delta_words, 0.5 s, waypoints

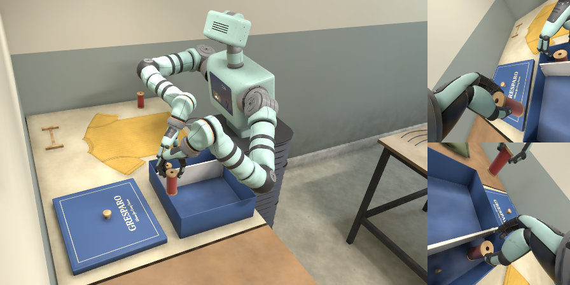R -98 800 1096, 0 100 2, -54 2 -84, 44, tips 12 11 105, 18 67 106, 3 67 105. L -68 707 886, 0 100 0, 99 0 -14, 28, tips 13 -19 105, 18 -59 105, 4 -61 105. Base. Camera 923, 5 55 83, 100 -8 0

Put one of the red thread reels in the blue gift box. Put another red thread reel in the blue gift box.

R left 1 up 121 near 1 tipaway 0 open 1t500500500i500499500m500500500 L left 1 away 1 close 16t500490498i500505499m500505499 B500500500
